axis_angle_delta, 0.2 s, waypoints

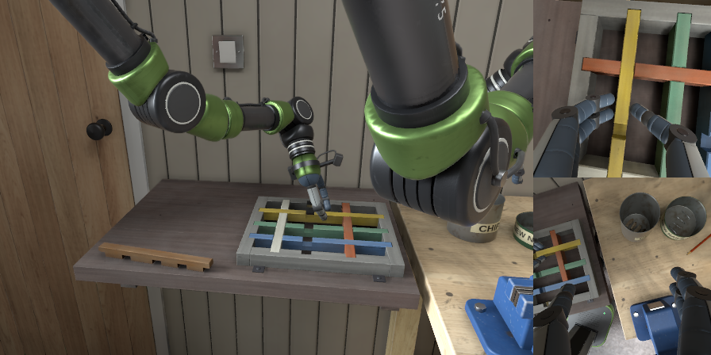R 664 -186 212, 29 14 -95, 41 -91 -1, 126, tips 0 -75 146, 12 74 147, -12 74 147. L 641 112 37, 27 -24 -93, -80 -59 -8, 21, tips 0 20 144, 12 -19 146, -12 -19 146. Base. Camera -79 -365 464, 69 63 -37, 67 -74 -1

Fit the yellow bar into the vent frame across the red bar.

right position: -0.1 0.0 0.0
left position: -0.6 0.2 2.4; rotation: -0.26 -0.81 0.53 4.7; gripper: 3.4; thumb: 0.0 0.8 0.1; index: 0.0 -0.6 0.1; middle: 0.0 -0.5 0.1
base: 0.0 0.0 0.0
